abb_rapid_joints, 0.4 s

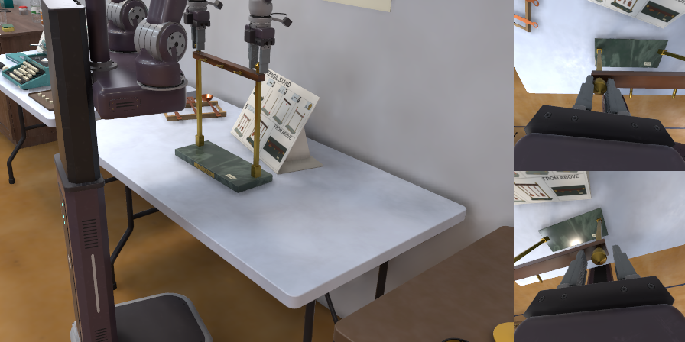R joints -26 20 18 98 0 45 -162, 412 -16 1162, 0 0 -100, 13 -99 0, 48. L joints 23 6 16 124 0 33 162, 329 302 1161, 0 0 -100, 9 -100 0, 24. Torso joints 877. Base. Camera -327 -1590 1622, 39 82 -42, 91 -42 3
T_ROB_R: MoveAbsJ [-26.0,19.6,17.8,98.1,0.2,44.5,-161.9], vmax, fine, tool0;
T_ROB_R: g_MoveTo 48.3;
T_ROB_L: MoveAbsJ [23.0,6.4,16.4,123.6,0.3,33.4,162.2], vmax, fine, tool0;
T_ROB_L: g_MoveTo 24.2;
Set_torso [877.3];
Set_base [0.0,0.0,0.0];

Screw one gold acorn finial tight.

T_ROB_R: MoveAbsJ [-26.0,19.8,17.9,98.0,0.2,44.5,-162.3], vmax, fine, tool0;
T_ROB_R: g_MoveTo 8.3;
T_ROB_L: MoveAbsJ [23.0,6.5,16.5,123.6,0.3,33.2,162.2], vmax, fine, tool0;
T_ROB_L: g_MoveTo 0.0;
